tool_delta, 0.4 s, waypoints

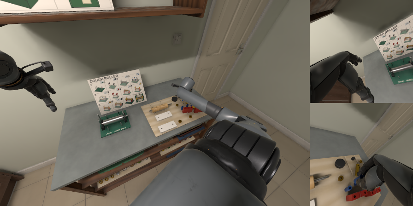R 231 559 622, 0 100 1, 49 0 87, 7, tips 17 35 123, 24 58 125, 6 59 124, -14 42 56. L -409 283 296, 0 100 0, 66 0 -75, 96, tips 17 13 122, 29 -106 123, 6 -107 125, -18 -107 121. Base. Head -41 45. Camera 713, 0 71 70, 100 0 0

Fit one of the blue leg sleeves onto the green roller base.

R596387487501501478493t504524490i499485494m500490495r500500500 L500500500500500500500 B500500500 E501500
